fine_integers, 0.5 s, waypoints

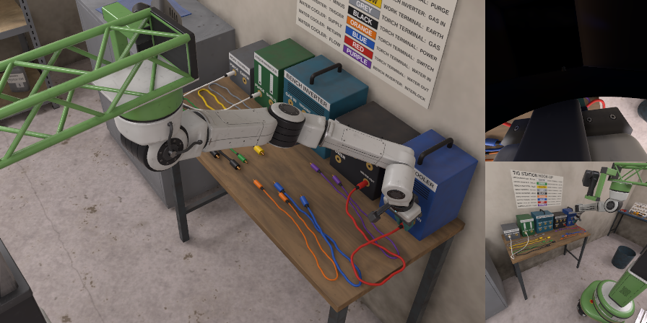R 925 -289 884, 35 -3 -94, -8 -100 0, 16. Base. Camera -56 -800 2085, 45 58 -68, 78 -63 -2
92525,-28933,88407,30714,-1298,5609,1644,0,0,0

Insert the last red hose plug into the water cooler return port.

93447,-29051,88475,30678,-1302,5697,13,6,-4,-1
